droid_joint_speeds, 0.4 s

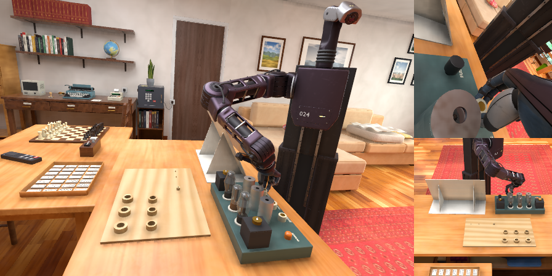R joints 81 36 -117 107 111 -68 -110, 323 -110 869, 2 3 -100, -98 19 -2, 18, tips 13 23 104, 20 53 105, 6 54 105, -8 36 47, -18 35 42. Torso joints 724. Base. Camera 1074 27 1259, -85 -44 -28, -48 88 8

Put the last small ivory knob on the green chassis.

[-0.05, -0.04, -0.05, -0.09, -0.01, 0.05, -0.06, 0.97, 0.000, 0.000, 0.000, 0.000, 0.000, 0.000, 0.000, 0.000, 0.000, 0.000, 0.000, 0.000, 0.000, 0.000, 0.000, 0.001, 0.000, 0.000, 0.000]
